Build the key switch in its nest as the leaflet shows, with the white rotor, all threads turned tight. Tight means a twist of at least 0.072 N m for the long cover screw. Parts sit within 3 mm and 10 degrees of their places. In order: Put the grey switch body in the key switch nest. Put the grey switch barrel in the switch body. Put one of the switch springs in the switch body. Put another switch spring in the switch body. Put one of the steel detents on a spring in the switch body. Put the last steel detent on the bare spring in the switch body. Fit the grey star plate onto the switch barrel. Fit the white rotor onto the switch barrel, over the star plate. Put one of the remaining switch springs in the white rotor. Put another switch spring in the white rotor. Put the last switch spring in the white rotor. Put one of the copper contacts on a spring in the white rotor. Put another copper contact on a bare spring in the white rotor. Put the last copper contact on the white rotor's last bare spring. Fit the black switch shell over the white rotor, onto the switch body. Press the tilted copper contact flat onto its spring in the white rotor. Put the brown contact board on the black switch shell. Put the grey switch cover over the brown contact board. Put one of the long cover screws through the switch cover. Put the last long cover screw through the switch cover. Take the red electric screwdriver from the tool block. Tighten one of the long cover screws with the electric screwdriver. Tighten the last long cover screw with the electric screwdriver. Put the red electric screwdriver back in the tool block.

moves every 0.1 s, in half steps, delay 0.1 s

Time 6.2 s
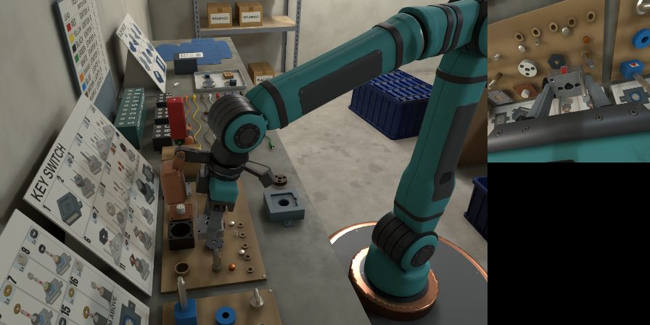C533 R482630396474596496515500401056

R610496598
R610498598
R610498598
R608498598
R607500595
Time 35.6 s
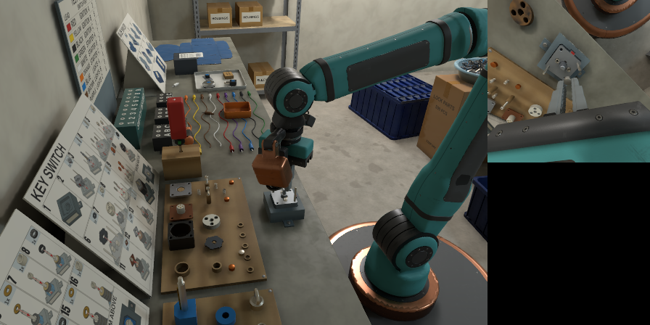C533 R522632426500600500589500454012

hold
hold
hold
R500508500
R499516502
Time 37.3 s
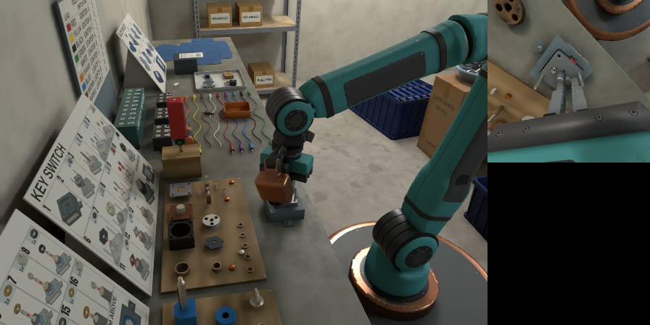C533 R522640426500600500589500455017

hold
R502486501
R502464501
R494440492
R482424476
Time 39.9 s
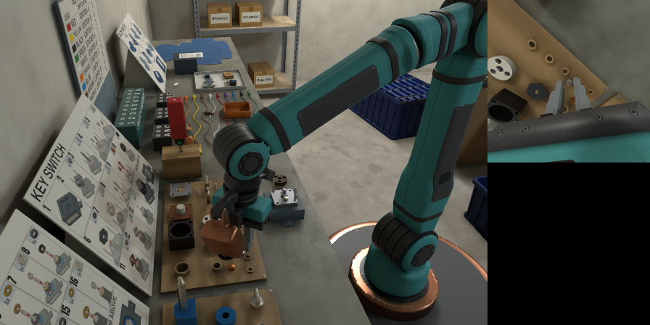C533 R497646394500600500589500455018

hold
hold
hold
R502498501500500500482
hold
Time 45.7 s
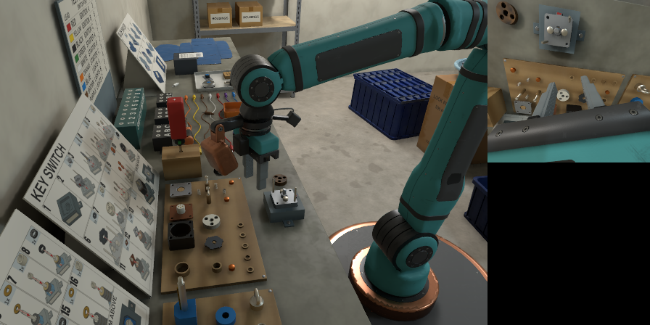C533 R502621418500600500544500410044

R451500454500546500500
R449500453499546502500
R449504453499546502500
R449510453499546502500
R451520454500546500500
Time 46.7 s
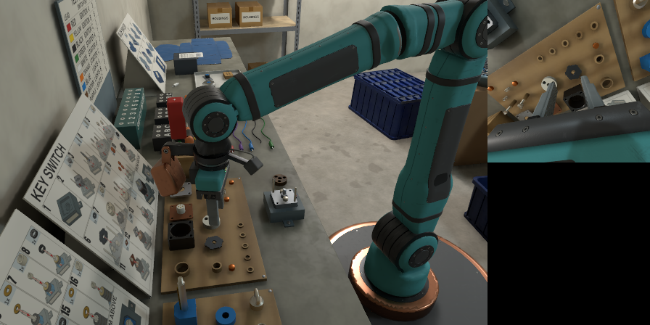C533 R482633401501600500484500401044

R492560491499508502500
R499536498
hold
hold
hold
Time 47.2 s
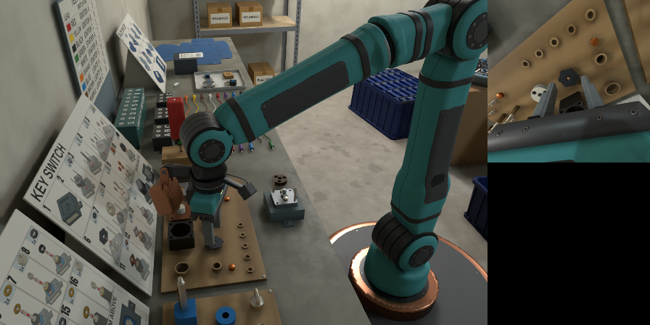C533 R481642400500600500480500402044

R502516501500500500508
R502532501
R502540501
R502534501
R502520501
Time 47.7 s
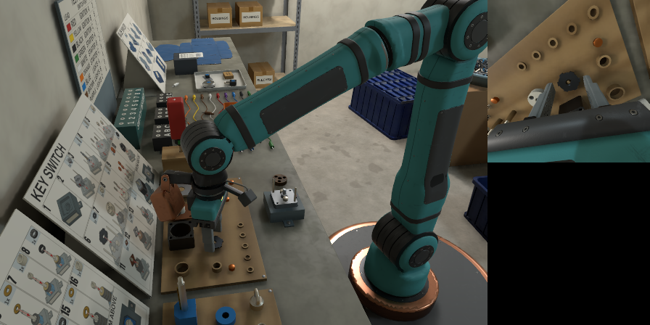C533 R481647400500600500480500402052

hold
hold
hold
R502498501500500500460
R502498501500500500460
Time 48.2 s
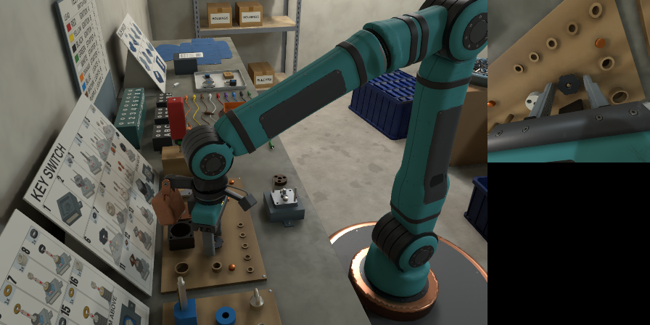C533 R481648400500600500480500402040

R502498501500500500460
hold
R500494500
R502474501
R505450504500502500500
R521420515500510500500
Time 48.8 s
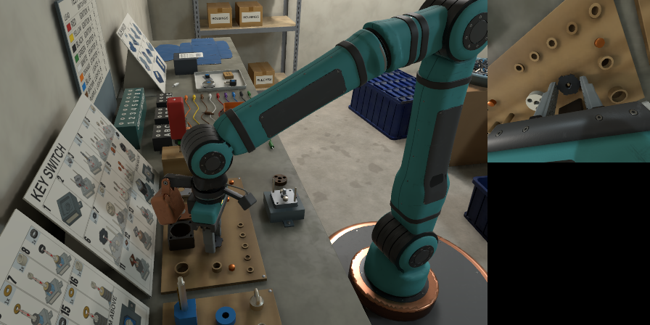C533 R481646400500600500480500402040

R537402528500518500500
R563410546500528500500
R580430560500538500500
R594460570500544500500
R597480573502546501500
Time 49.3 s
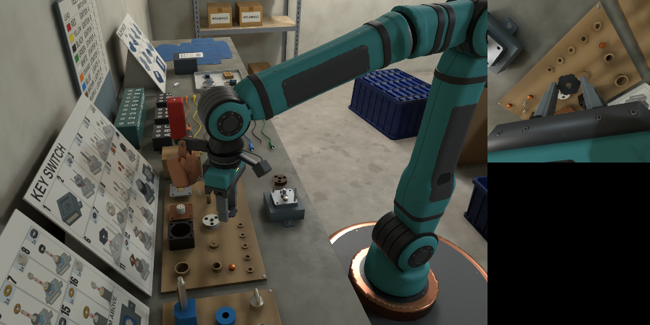C533 R493630409500600499461499408040

R598492576502546501500
R601496574502546499500
R600498576501546498500
R599498574500546500500
R587498566500542500500
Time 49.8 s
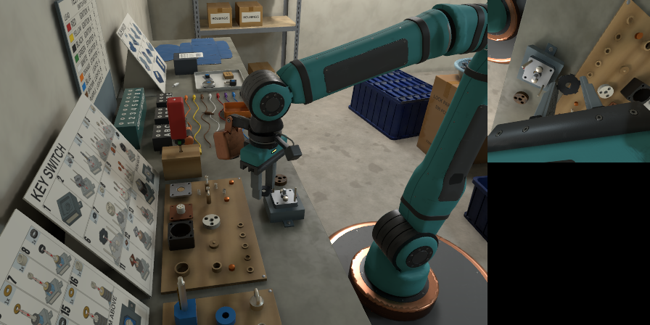C533 R511629423500600500436500423040

R574498554500534500500
R546498535501522498500
R524500518
hold
R502498501502500501500
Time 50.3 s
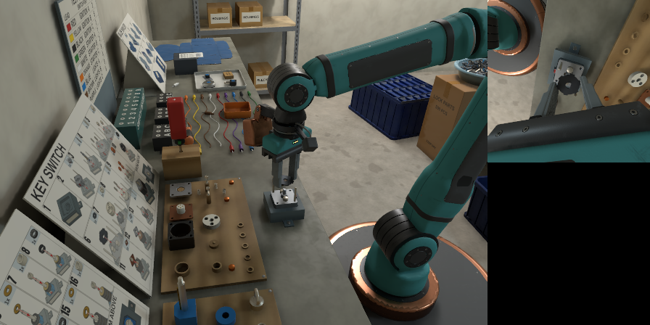C533 R522629431500600500422500437040

hold
hold
hold
R501516502
R501534504
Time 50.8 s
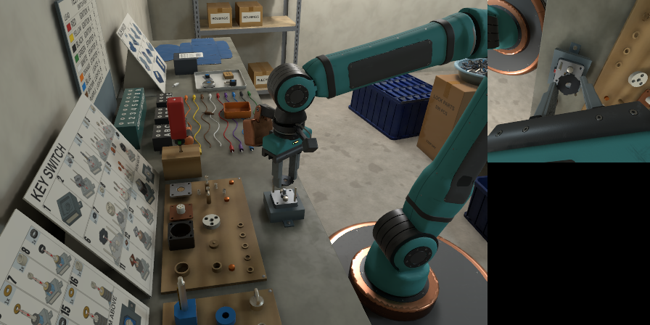C533 R522629431500600500422500437040

R501544504
R501542504499500502500
R501534502
R504528501
R502518501
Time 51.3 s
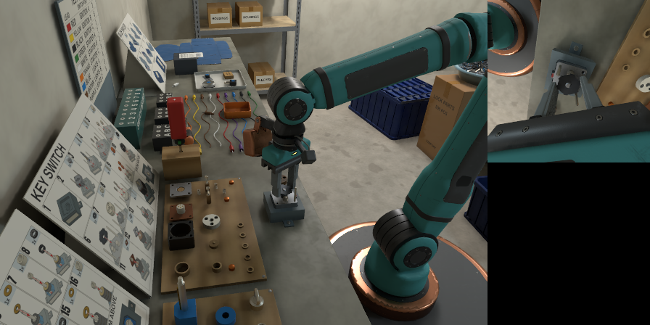C533 R522638432499600500422499437040

R502508501
hold
hold
hold
R502500501500500500512
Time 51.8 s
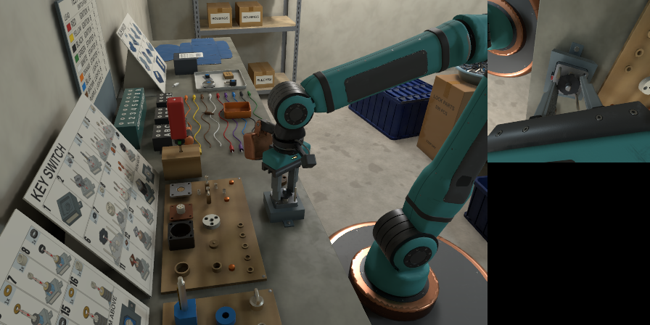C533 R522639432499600500422499437040

hold
hold
hold
R502494501
R502474501
R498450499
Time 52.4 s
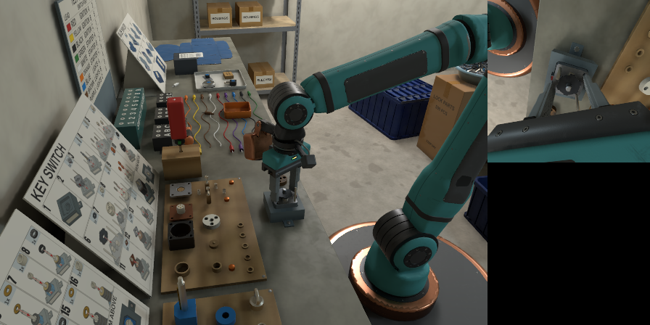C533 R522639432499600500422499437052

R475430492
R447426482
R413444471
R388466464
R374486460
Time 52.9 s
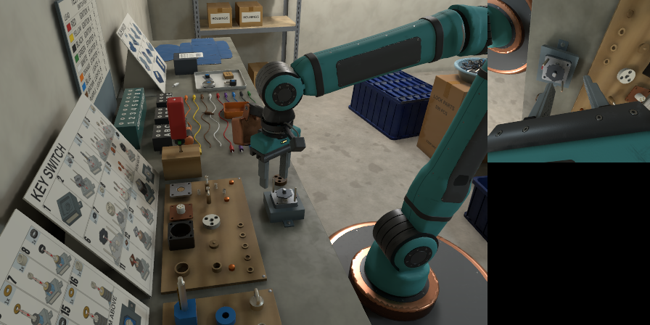C533 R511627428499600500422499437052

R370498459
R377510459
R386522461500500500500
R401544468
R420562474
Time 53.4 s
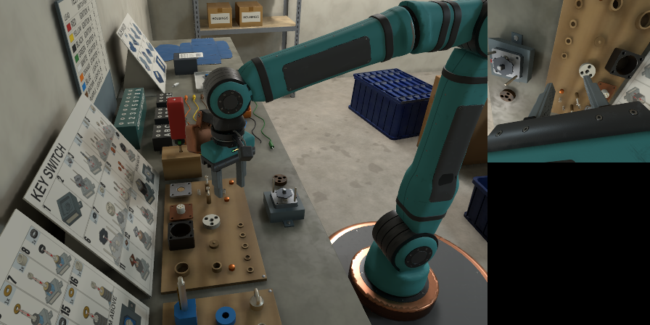C533 R485629420500600500422500437052

R448572484
R471568491
R489546497
R498524499
hold
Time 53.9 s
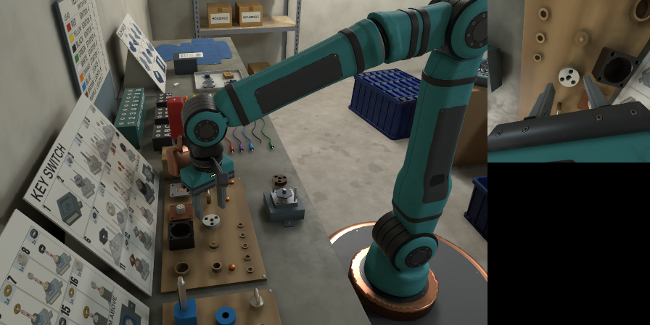C533 R478642418500600500422500437052

hold
hold
R502514499
R502528499
R502538499
R500532500
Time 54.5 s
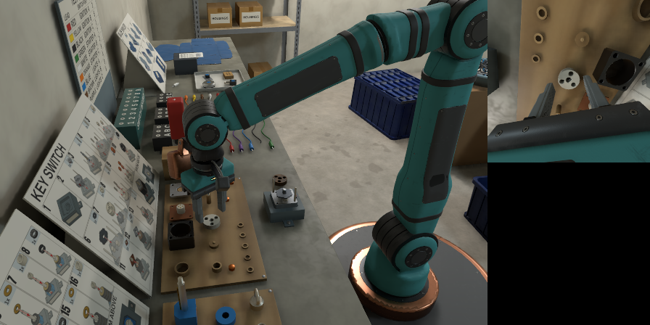C533 R478645417500600500422500437052

R502520501
R502508501498500499500
hold
hold
hold
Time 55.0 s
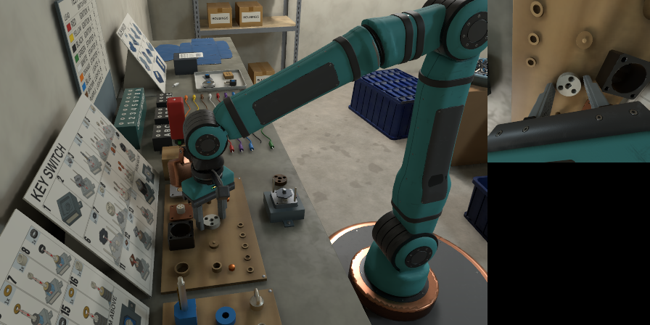C533 R478648418500600500422500437052

R502498501500500500460
R502498501502500501460
R502498501502500501460
hold
R502494501500500500500
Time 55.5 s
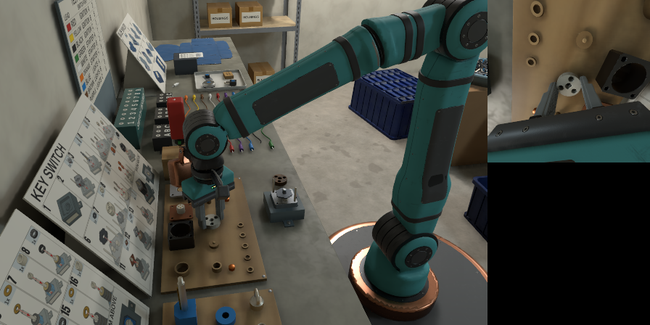C533 R478648418500600500422500437040

R502472501
R506446502
R521414506500494500500
R544396513500486500500
R575402523500474500500
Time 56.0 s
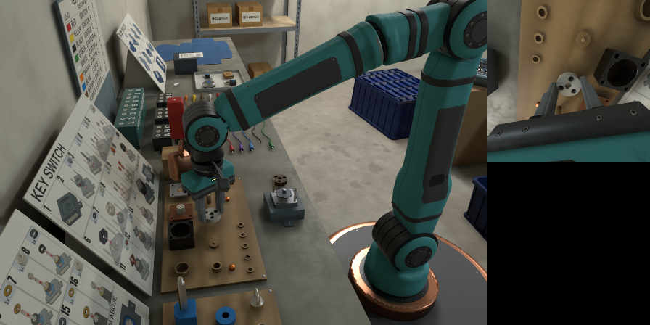C533 R479642418500600500423500437040

R603424531500466500500
R623456537501458498500
R632478542501456498500
R635490543501454498500
R633496542498454499500
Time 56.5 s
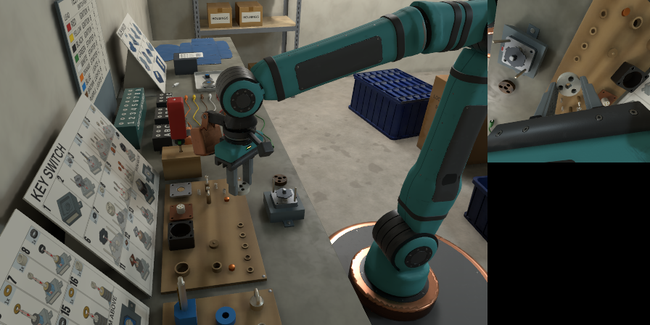C533 R498628424500600500440500420040

R620496538498460499500
R597498531500468500500
R561498520501480498500
hold
R510498503501496498500
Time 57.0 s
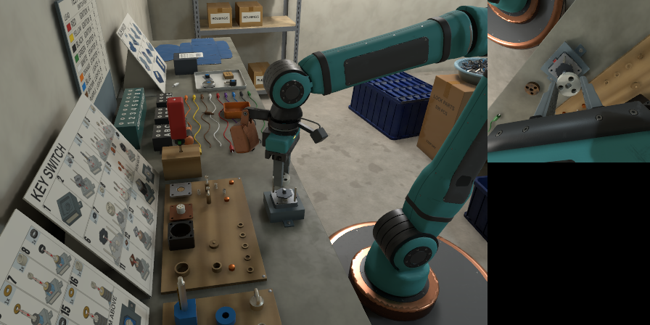C533 R521627431500600500463500407040

hold
hold
R504514501
R504530501
R504542501499498502500
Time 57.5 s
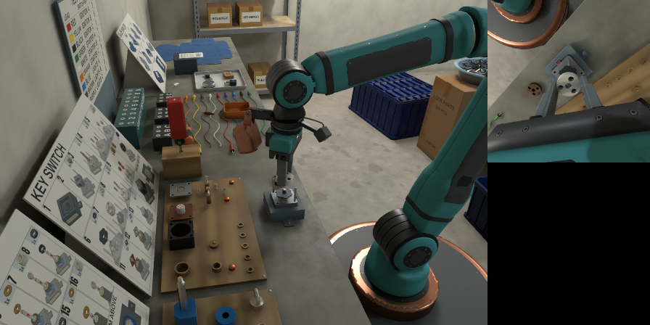C533 R522628432501600500464500407040

R502540501
R502534501
R502526501502500501500
R502516501
hold
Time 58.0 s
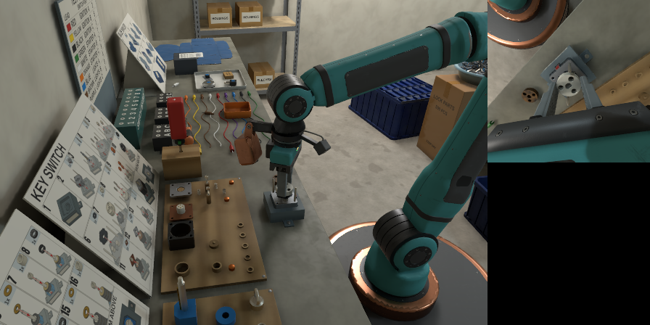C533 R522636432500600500465500406040

hold
hold
hold
R502500501500500500510
R502500501500500500507
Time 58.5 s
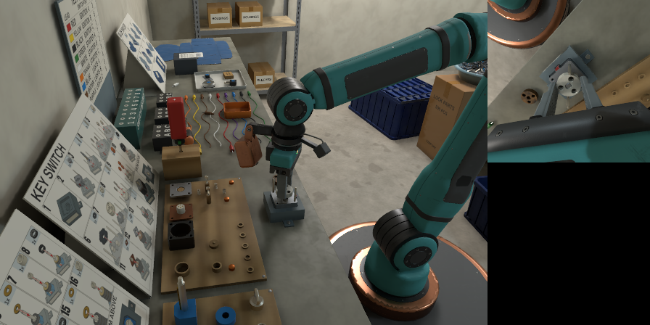C533 R522637432500600501465501406040

hold
hold
R502482501
R502458501
R481440509500492500500
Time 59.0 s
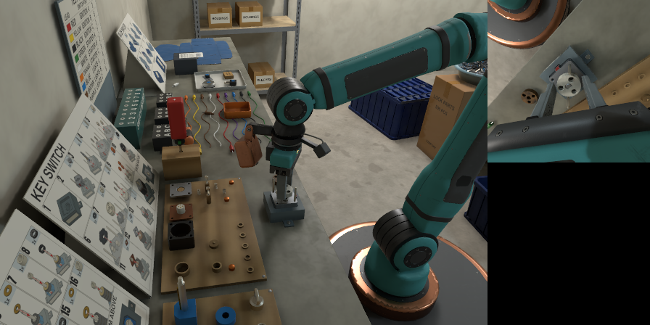C533 R522635432500600501465501406047

R447438524500478500500
R409454537500464500500
R386472547500456500500
R376490550500452500500
R374502552499450502500
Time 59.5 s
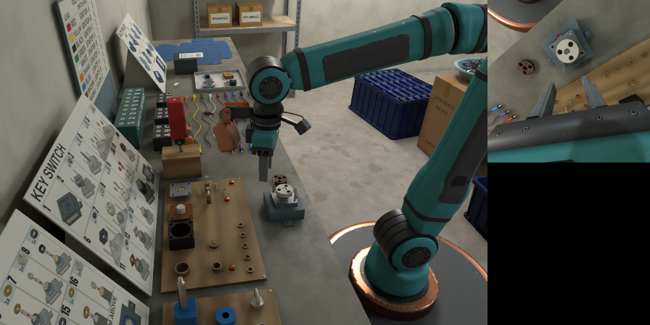C533 R505626438500600500487500401047

R381522548499454502500
R395544543499458502500
R421564533502468501500
R452574521
R481564509
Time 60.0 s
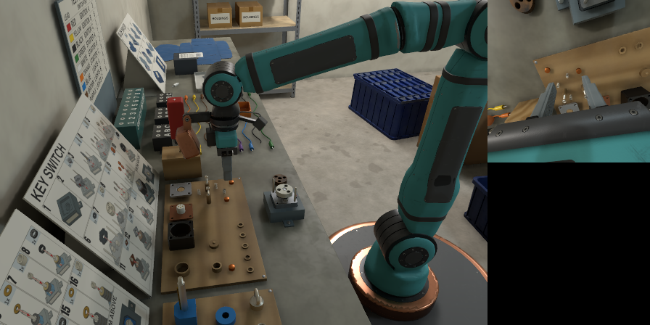C533 R485636446500600500515500401047

R498538501499498502500
hold
R502502499
hold
hold
hold
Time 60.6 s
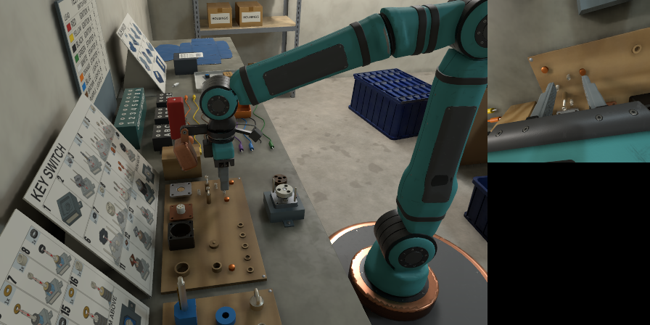C533 R484641447500600500515500401047

R502498501500500500467
hold
hold
hold
R502500499
R504514499
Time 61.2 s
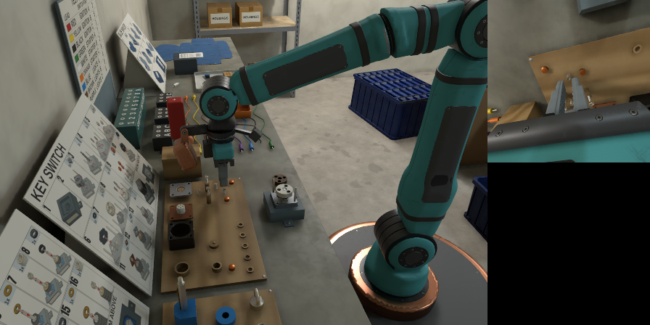C533 R484641447500600500515500401014

R506528500
R506534500
R504530501
R502518501
hold
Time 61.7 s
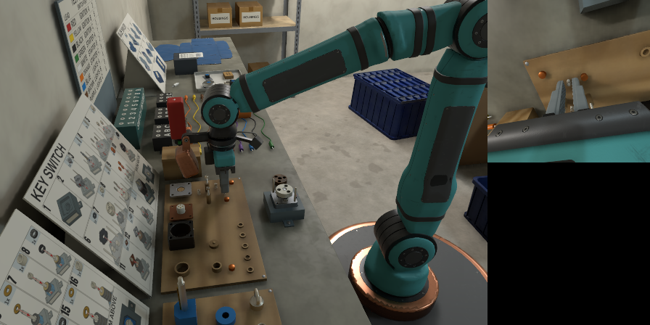C533 R485647447500600500515500401014

hold
hold
R502498499500500500486
hold
hold
hold
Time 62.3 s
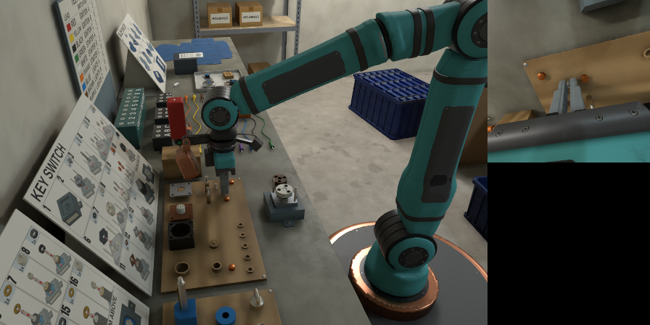C533 R485647447500600500515500401007

R502494501
R502474501
R502448501
R507412498
R517392493500498500500
R546396480500494500500
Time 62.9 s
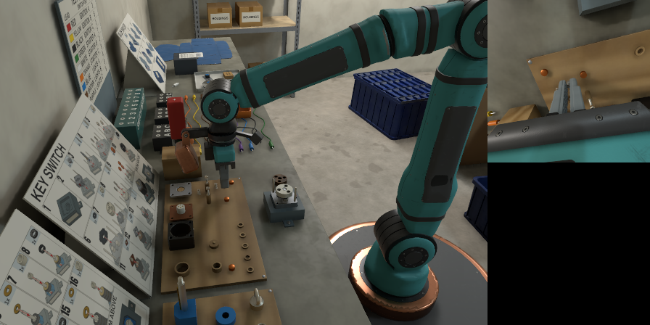C533 R485641447500600500515500401007

R577418465500488500500
R606450453500484500500
R619472446500482500500
R623490445500482500500
R618502448501482498500
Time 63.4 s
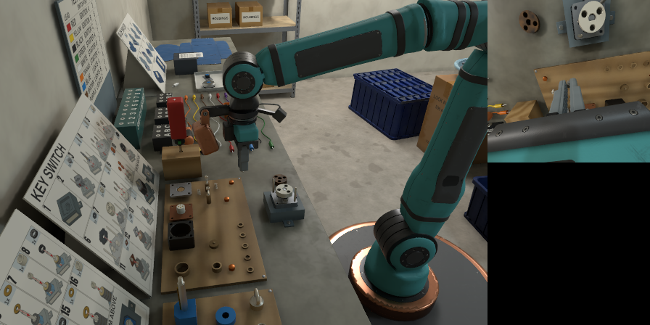C533 R502625439499600500524501403007

R599514457499486498500
R574522468499490498500
R543520482498494499500
R521512492
hold
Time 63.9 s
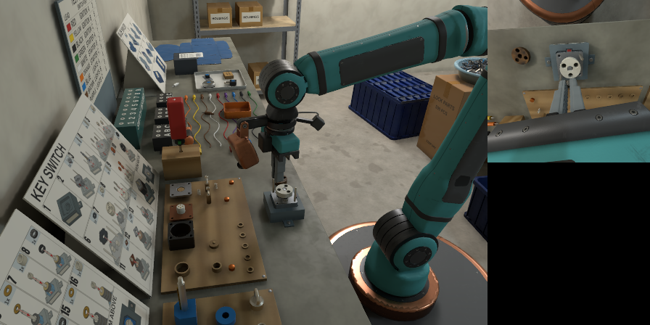C533 R519628431500600500533500405006

hold
hold
R502508499
R502516499500498500500
R502522499
R502522501
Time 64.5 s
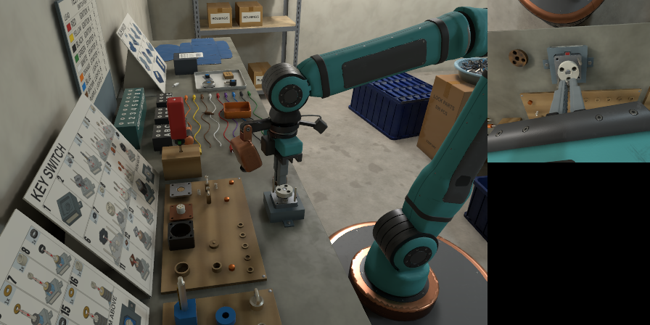C533 R519630431500600500533500406006

R502520501
R502520501
R502514501
R502508501
hold
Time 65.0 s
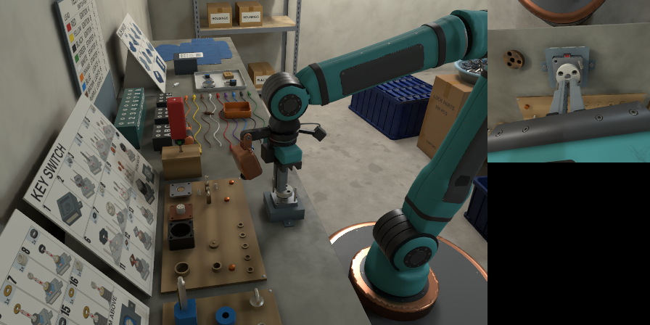C533 R519635431500600500534500406006

hold
hold
R502500501500500500510
R502500501500500500508
hold
hold
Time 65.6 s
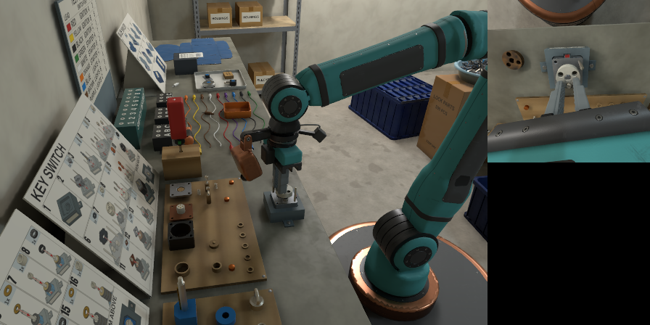C533 R519635431500600500534500406014

R502488501
R502466501
R487450509
R457444525
R422456543
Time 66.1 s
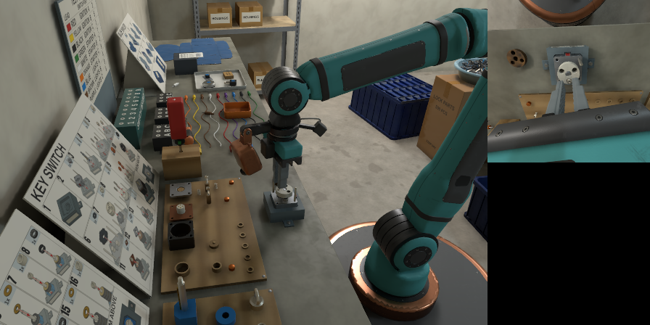C533 R518630432500600500534500406014

R397472557
R389486563
R387494564
R389502563
R392514561
